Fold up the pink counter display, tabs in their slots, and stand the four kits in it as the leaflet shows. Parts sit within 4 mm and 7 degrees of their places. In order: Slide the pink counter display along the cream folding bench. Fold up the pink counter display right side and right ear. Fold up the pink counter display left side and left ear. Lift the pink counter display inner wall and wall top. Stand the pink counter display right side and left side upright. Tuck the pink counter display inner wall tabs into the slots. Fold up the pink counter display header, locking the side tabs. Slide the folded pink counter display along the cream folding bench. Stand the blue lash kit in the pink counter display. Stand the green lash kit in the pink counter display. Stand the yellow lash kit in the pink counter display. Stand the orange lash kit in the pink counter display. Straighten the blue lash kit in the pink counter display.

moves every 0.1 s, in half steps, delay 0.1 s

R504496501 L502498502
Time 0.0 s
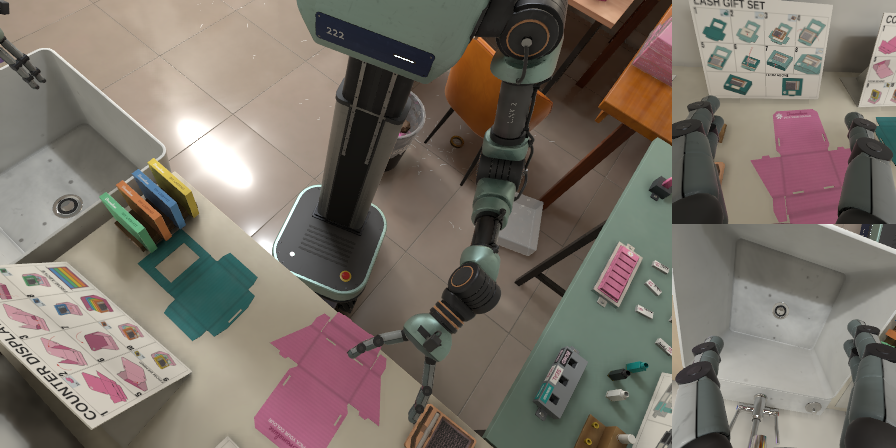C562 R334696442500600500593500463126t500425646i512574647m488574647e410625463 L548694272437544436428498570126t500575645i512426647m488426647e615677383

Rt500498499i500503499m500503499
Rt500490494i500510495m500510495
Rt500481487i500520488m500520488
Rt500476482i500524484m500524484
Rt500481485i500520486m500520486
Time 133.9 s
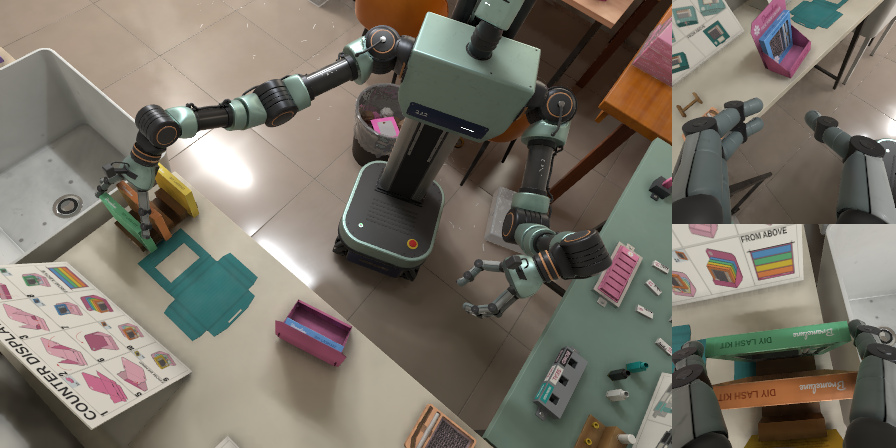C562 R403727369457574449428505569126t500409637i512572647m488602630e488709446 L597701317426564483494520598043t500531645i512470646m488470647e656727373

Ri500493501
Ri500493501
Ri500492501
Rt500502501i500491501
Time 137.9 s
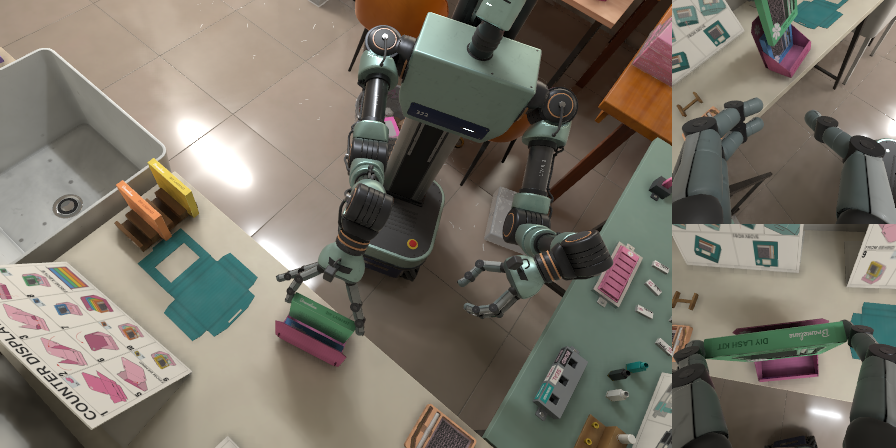C562 R518702307470574440413504549126t500411638i512562647m488602630e547707405 L597701317425564483494520598043t500531645i512470646m488470647e655727373

hold
R501498504
hold
hold
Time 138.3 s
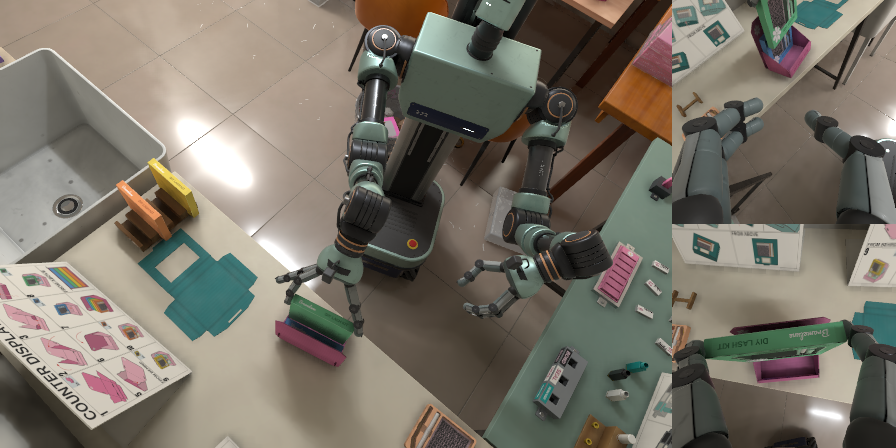C562 R518703307470574440413504548126t500411638i512562647m488602630e547708405 L597701317425564483494520598043t500531645i512470646m488470647e656727373

R499498504
R497498505
R497498505
hold
hold
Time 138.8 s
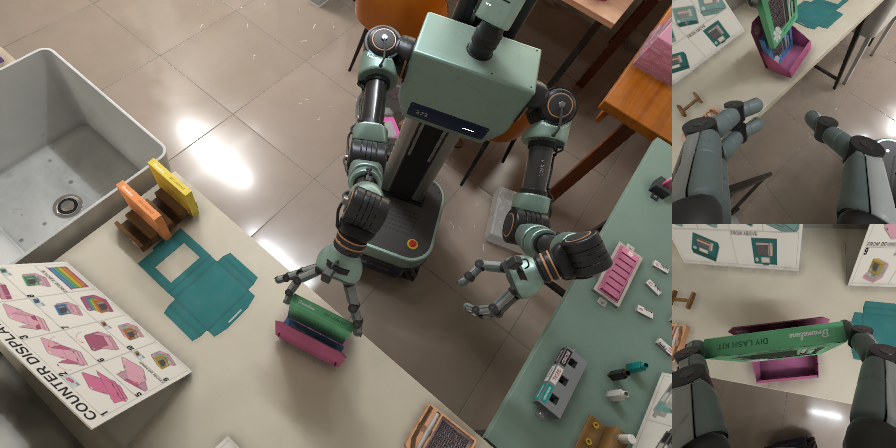C562 R517704307470574440413504548126t500411638i512562647m488602630e547708405 L597701317425564483494520598043t500531645i512470646m488470647e656727373

R500500502
R500512502500502498500
R500524502499502496500
R500532500497502496500
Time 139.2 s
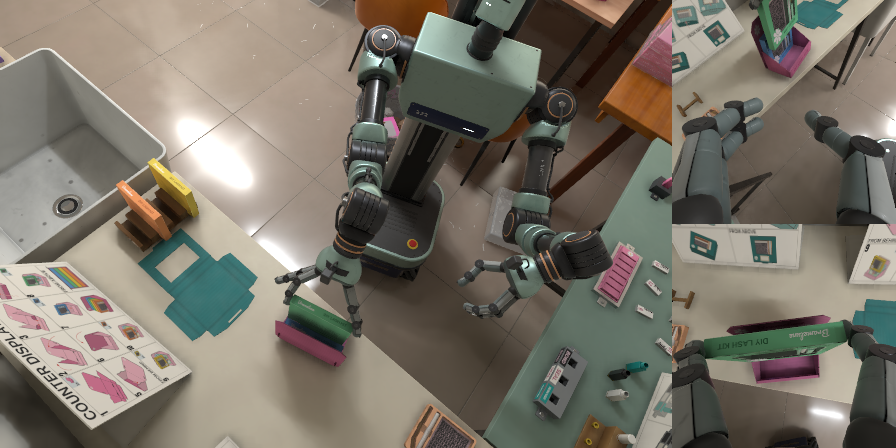C562 R517706307470574440413505549126t500411638i512562647m488602630e547709405 L597701317425564483494520598043t500531645i512470646m488470647e656727373

R500532500
R500518502
hold
hold
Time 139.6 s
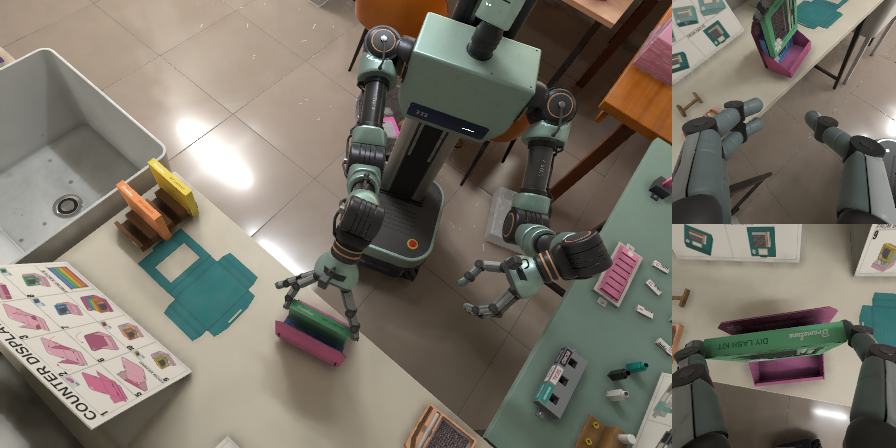C562 R517711306471574440413506550126t500411638i512562647m488602630e547713406 L597701317425564483494520598043t500531645i512470646m488470647e656727373

hold
hold
R500516502500498500500
R498532502
R498538502
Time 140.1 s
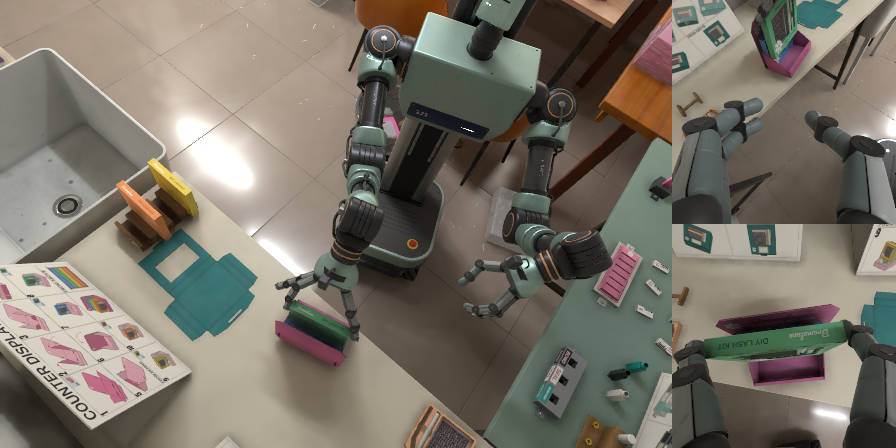C562 R517714306471574440413506549126t500411638i512562647m488602630e547714406 L597701317425564483494520598043t500531645i512470646m488470647e656727373

R500536502
R500536502
R498530500
R498528500
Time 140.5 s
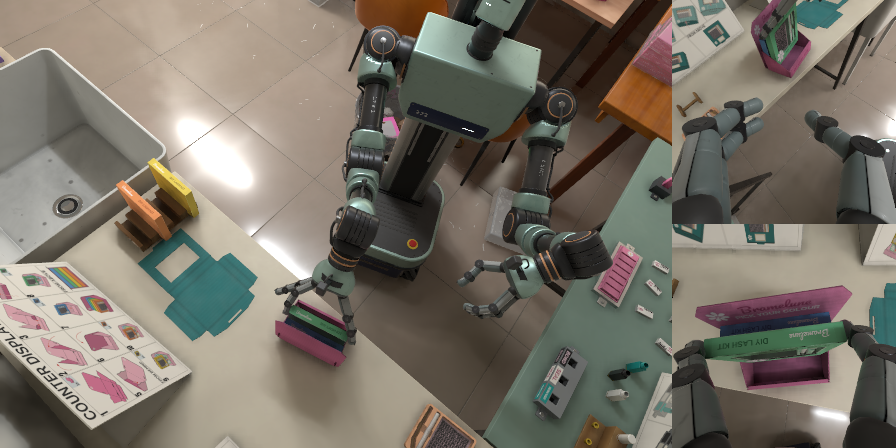C562 R517723306471574439413506549126t500411638i512562647m488602630e548720409 L597701317425564483494520598043t500531645i512470646m488470647e656727373

R498526500
R500518500
R500512502
hold
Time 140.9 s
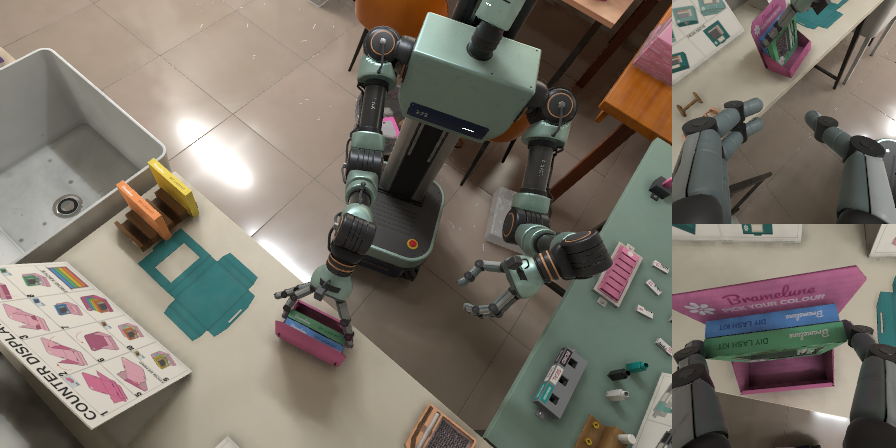C562 R517728306471574439413506549126t500411638i512562647m488602630e548723409 L597701317425564483494520598043t500531645i512470646m488470647e656727373

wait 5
R500496502
hold
hold
hold
Rt500495496i500505500
Rt500492493i500504501
